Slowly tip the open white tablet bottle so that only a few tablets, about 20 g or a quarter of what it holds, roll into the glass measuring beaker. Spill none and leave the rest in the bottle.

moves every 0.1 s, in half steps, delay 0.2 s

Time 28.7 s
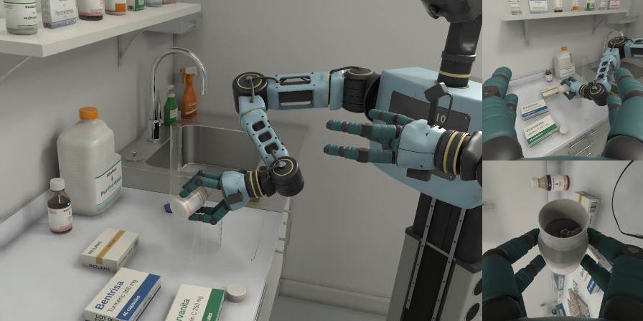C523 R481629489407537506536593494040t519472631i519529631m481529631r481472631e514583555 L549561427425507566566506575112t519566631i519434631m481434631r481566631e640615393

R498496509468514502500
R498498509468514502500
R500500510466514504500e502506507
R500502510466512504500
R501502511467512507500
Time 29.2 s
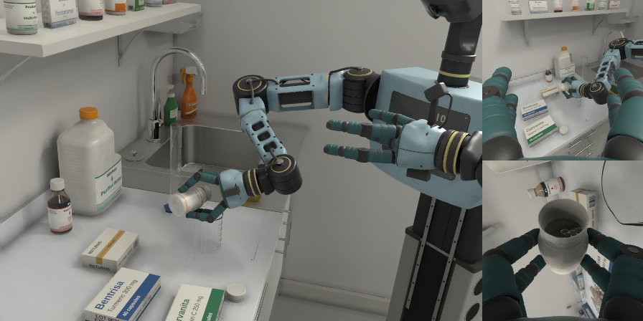C523 R481629491408537507534589469040t519472631i519529631m481529631r481472631e514586558 L549561427425507566566506575112t519566631i519434631m481434631r481566631e640615393

R501502511467512507500
R501502511467514507500
R500502513467514507500
R502502514468512508500
R501500511474510507500
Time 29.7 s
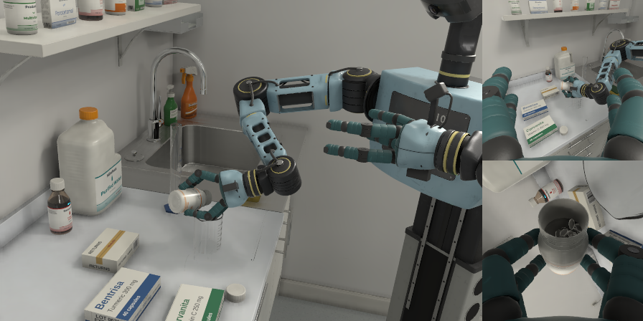C523 R480630493407535506527581447040t519472631i519529631m481529631r481472631e515587560 L549561427425507566566506575112t519566631i519434631m481434631r481566631e640616393

R503500510481506505500
R502500507484506498500
R499500507482506491500
R497500508478508485500
R495498509475510483500
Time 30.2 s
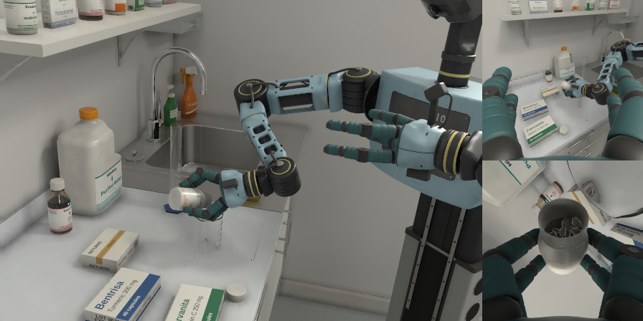C523 R480630494406534506522572434040t519472631i519529631m481529631r481472631e516589562 L549561427425507566566506575112t519566631i519434631m481434631r481566631e640615393

R496498512474512484500
R496498512474512484500
R496498512473514486500
R496496512473514486500
R496496512472514488500
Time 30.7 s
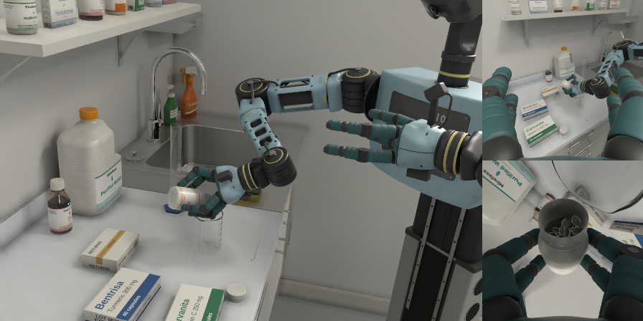C523 R479630496411545506524558422040t519472631i519529631m481529631r481472631e517589566 L549561427425507566566506575112t519566631i519434631m481434631r481566631e640616393

R497496513472516488500
R497496513470516489500
R496496515470518489500
R498496516471520492500
R498496516472520493500
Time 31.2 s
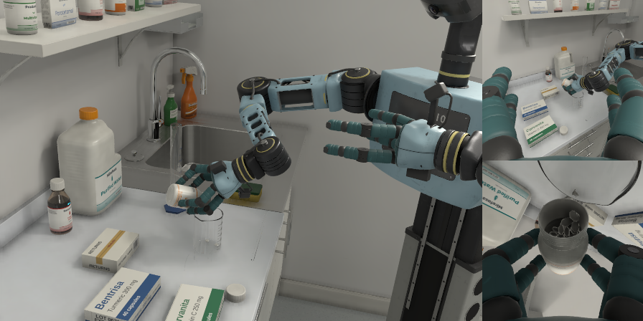C523 R478630498416554506519539410040t519472631i519529631m481529631r481472631e518589570 L549561427425507566566506575112t519566631i519434631m481434631r481566631e640616393

R498498512479514494500
hold
hold
hold
hold
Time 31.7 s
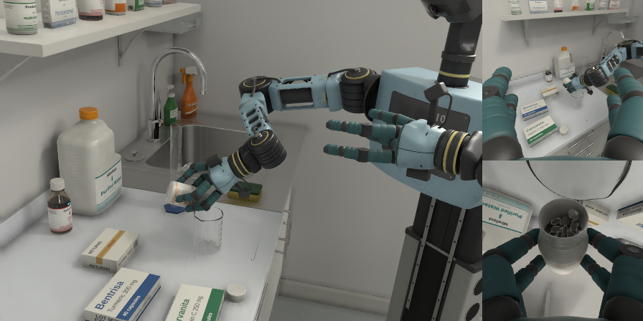C523 R477630500419559506512525404040t519472631i519529631m481529631r481472631e519589573 L549561427425507566566506575112t519566631i519434631m481434631r481566631e640616393

hold
hold
hold
hold
hold
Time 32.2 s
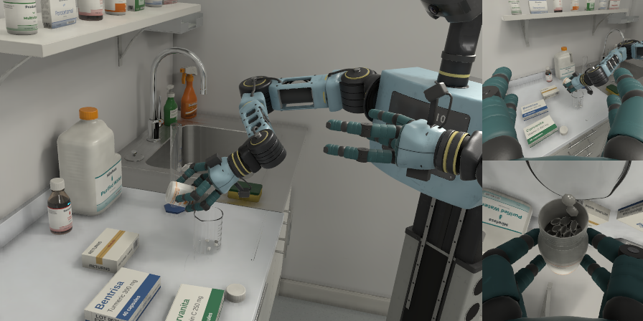C523 R477630500419559506511525404040t519472631i519529631m481529631r481472631e519589573 L549561427425507566566506575112t519566631i519434631m481434631r481566631e640616393

hold
hold
hold
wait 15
R503498505492506501500
R504498508484512500500
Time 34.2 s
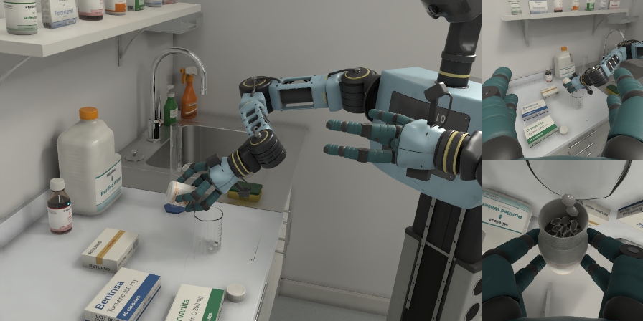C523 R477630500419559506511525404040t519472631i519529631m481529631r481472631e519589573 L549561427425507566566506575112t519566631i519434631m481434631r481566631e640616393

R503498512477518500500
R503498515473520499500e504496511
R502498517472520500500
R502498517470520502500
R505498517470522502500
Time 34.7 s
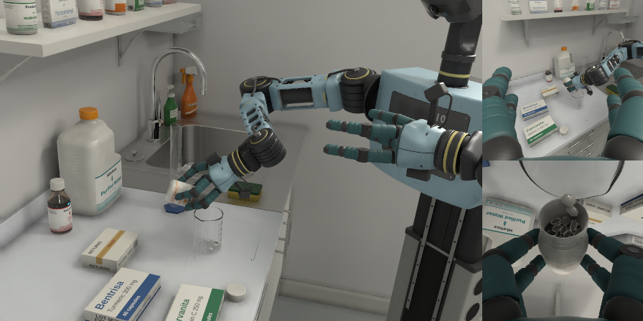C523 R477630502420559506504515401040t519472631i519529631m481529631r481472631e520589575 L549561427425507566566506575112t519566631i519434631m481434631r481566631e640616393

R505498517470522502500
R505498517471522505500
R505498517472522506500
R506498515471520508500
R506498515473520509500
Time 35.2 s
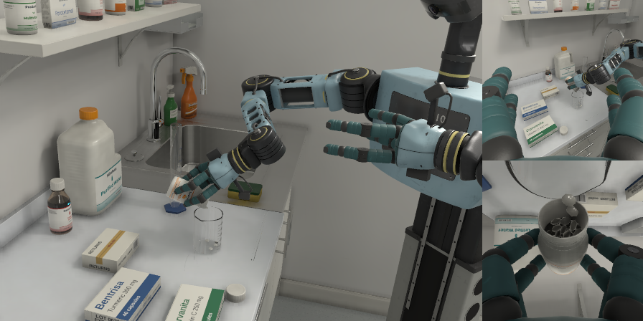C523 R478630505420560505490495401040t519472631i519529631m481529631r481472631e521589578 L549561427425507566566506575112t519566631i519434631m481434631r481566631e640616393

R507498513473520509500
R507498513475518508500
R507498511482512506500
hold
hold
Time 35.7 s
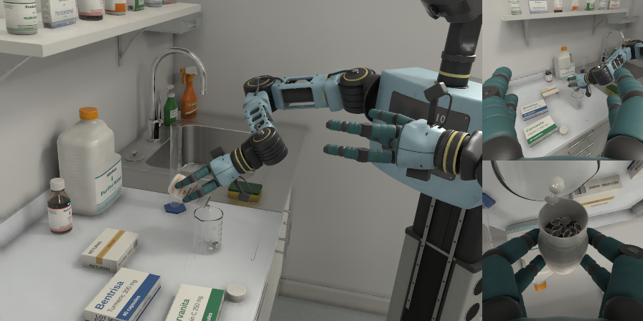C523 R478630507418556506477477405040t519472631i519529631m481529631r481472631e523590580 L549561427425507566566506575112t519566631i519434631m481434631r481566631e640616393

hold
hold
hold
hold
hold
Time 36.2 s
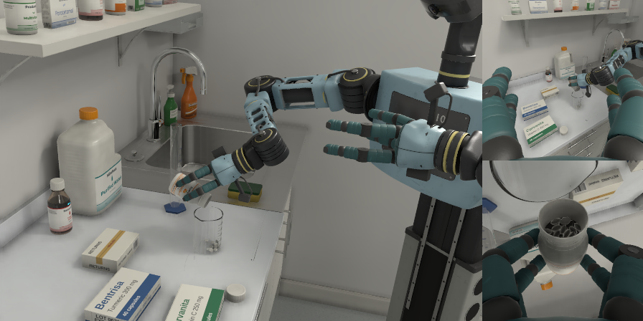C523 R479630508417555506475472407040t519472631i519529631m481529631r481472631e523590581 L549561427425507566566506575112t519566631i519434631m481434631r481566631e640616393

hold
hold
hold
hold
hold
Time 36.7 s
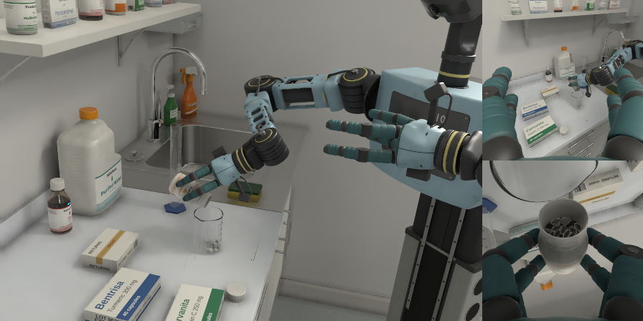C523 R479630508417555506475472407040t519472631i519529631m481529631r481472631e523590581 L549561427425507566566506575112t519566631i519434631m481434631r481566631e640616393

hold
hold
hold
hold
hold
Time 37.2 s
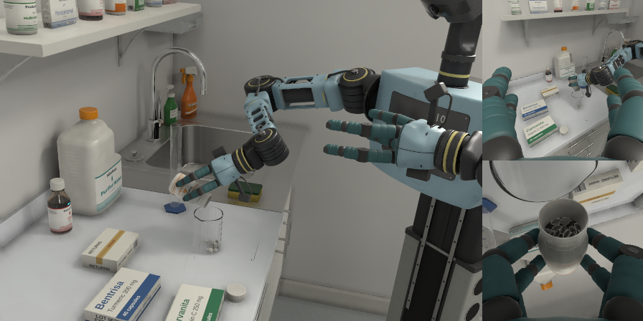C523 R479630508417555506475472407040t519472631i519529631m481529631r481472631e523590581 L549561427425507566566506575112t519566631i519434631m481434631r481566631e640616393

hold
hold
hold
hold
hold
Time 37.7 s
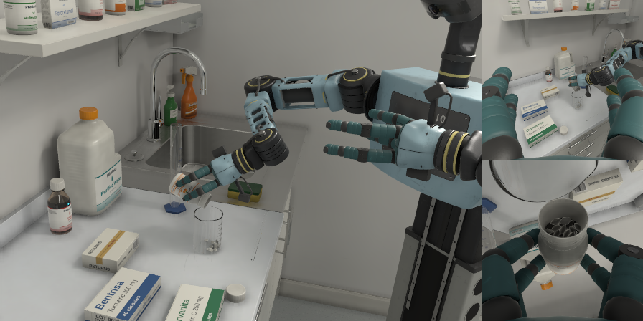C523 R479630508417555506475472407040t519472631i519529631m481529631r481472631e523590581 L549561427425507566566506575112t519566631i519434631m481434631r481566631e640616393

hold
hold
hold
hold
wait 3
R503498502495504503500
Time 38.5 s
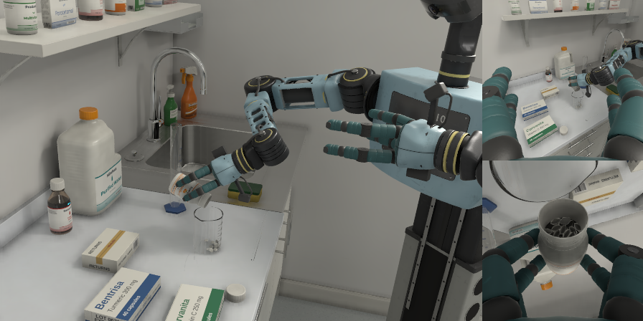C523 R479630508417555506475472407040t519472631i519529631m481529631r481472631e523590581 L549561427425507566566506575112t519566631i519434631m481434631r481566631e640616393

R503498505488508506500
R507498508483512509500
R507498511478514511500
R508498512477516513500
R508500512474516513500
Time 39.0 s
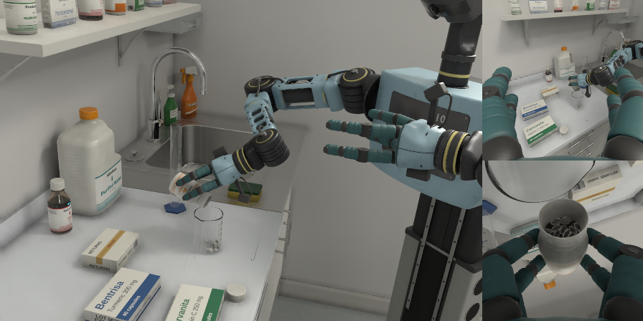C523 R479630509416554506473467409040t519472631i519529631m481529631r481472631e523591581 L549561427425507566566506575112t519566631i519434631m481434631r481566631e640616393

R508500512476514514500
R510500510475514516500
R510500510476512517500
R510500510476512517500
R509500507479510517500
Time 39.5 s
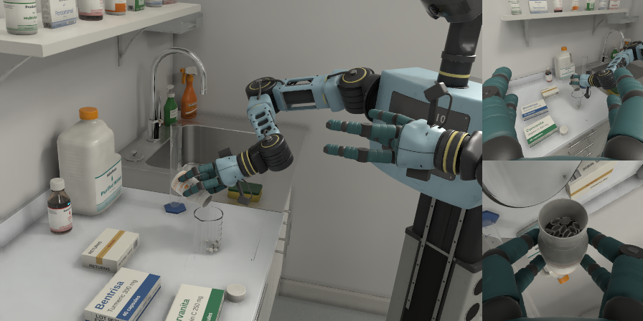C523 R480630511412547506468451419040t519472631i519529631m481528631r481472631e525592583 L549561427425507566566506575112t519566631i519434631m481434631r481566631e640616393

R509498507480510515500
R506498505486506512500
R505498504
hold
hold
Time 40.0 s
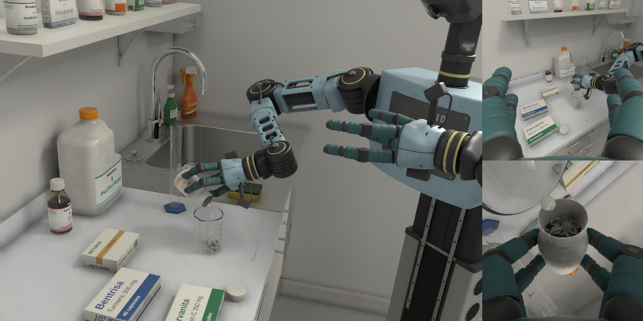C523 R481630512408539506468437429040t519472631i519529631m481528631r481472631e526594583 L549561427425507566566506575112t519566631i519434631m481434631r481566631e640616393

hold
hold
hold
hold
hold
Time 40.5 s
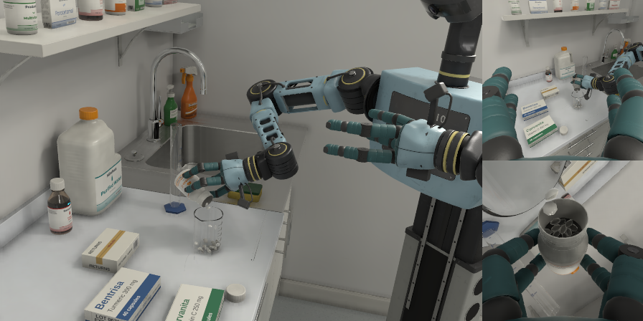C523 R481630512408538506469436430040t519472631i519529631m481528631r481472631e526594584 L549561427425507566566506575112t519566631i519434631m481434631r481566631e640616393

hold
hold
hold
hold
hold
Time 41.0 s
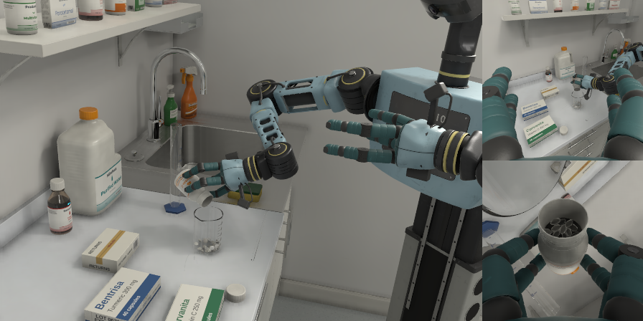C523 R481630512408538506469436430040t519472631i519529631m481528631r481472631e526594584 L549561427425507566566506575112t519566631i519434631m481434631r481566631e640616393

hold
hold
hold
R501500506490508487500
R501500511480514471500
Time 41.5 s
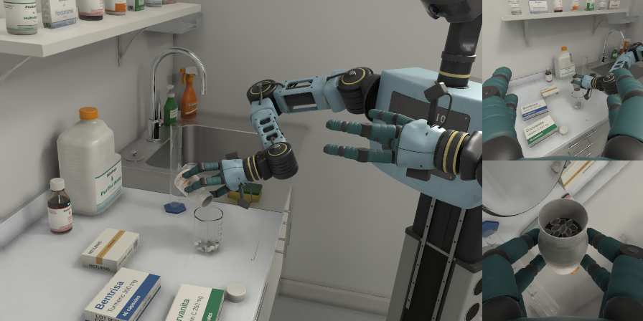C523 R481630512408538506469436430040t519472631i519529631m481528631r481472631e526594584 L549561427425507566566506575112t519566631i519434631m481434631r481566631e640616393

R498502516469518455500
R496502518468518444500
R491502511483504438500e504458521
R487502500501488437500
R483498489518468445500
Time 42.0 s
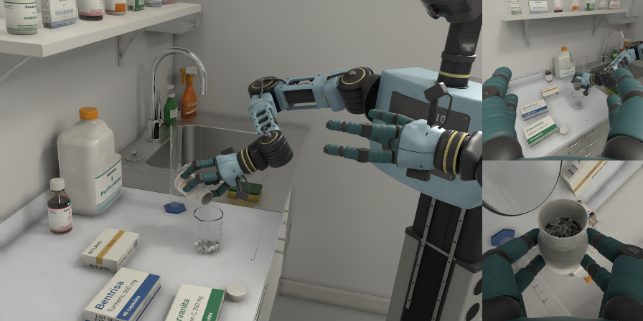C523 R481631514417556507452435441040t519472631i519529631m481528631r481472631e527591586 L549561427425507566566506575112t519566631i519434631m481434631r481566631e640616393

R482498481531454455500
R484496475537444466500
R487498472542440472500
R489498468542436480500
R489498468542434482500
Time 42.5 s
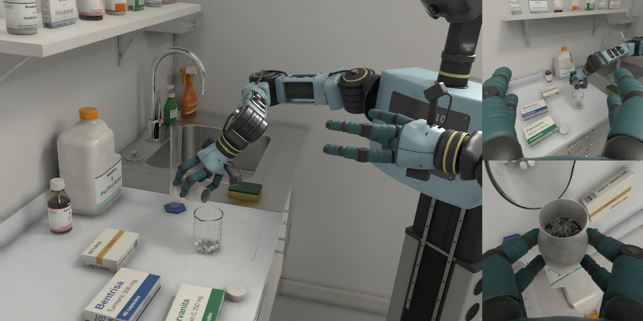C523 R478633512441580503445462426040t519472631i519529631m481528631r481472631e525586586 L549561427425507566566506575112t519566631i519434631m481434631r481566631e640616393

R491496467541432487500
R493496467542432490500
R497496465541432494500
R500498464541432497500
R503498464541432497500e481490462
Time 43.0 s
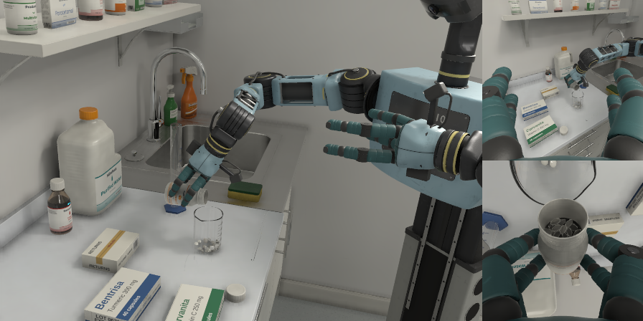C523 R475633506450586503480492402040t519472631i519529631m481528631r481472631e521587579 L549561427425507566566506575112t519566631i519434631m481434631r481566631e640616393

R506498464541432500500e483490463
R509496466543432501500
R512496466543432504500
R515498468542432505500
R515496468543434506500
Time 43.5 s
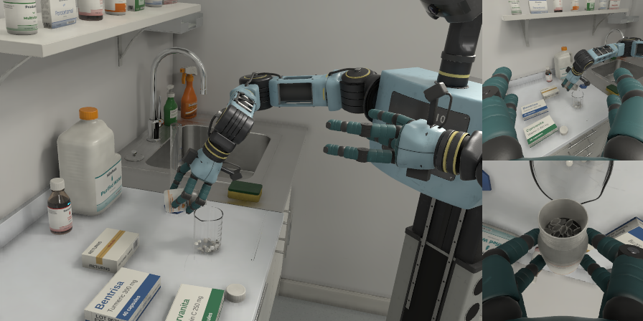C523 R475633499450586504525519405040t519472631i519529631m481528631r481472631e518586572 L549561427425507566566506575112t519566631i519434631m481434631r481566631e640616393

R518496471544434509500
R520494472545436511500
R523494475547436515500
R523494477549440519500
R523494480549442521500
